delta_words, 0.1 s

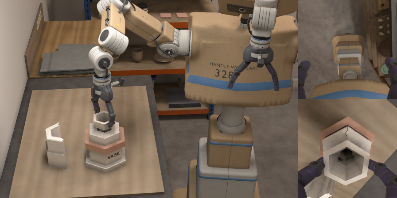R -146 930 1314, 0 100 0, 59 -1 -81, 63, tips 0 -42 146, 0 37 147. L 349 771 1283, 0 100 0, -100 0 8, 126, tips 0 75 146, 0 -74 147. Base. Camera 1122, 1 54 84, 100 -1 0

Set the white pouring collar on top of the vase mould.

R down 7 close 15t500517498i500475495 L right 0 B500500500
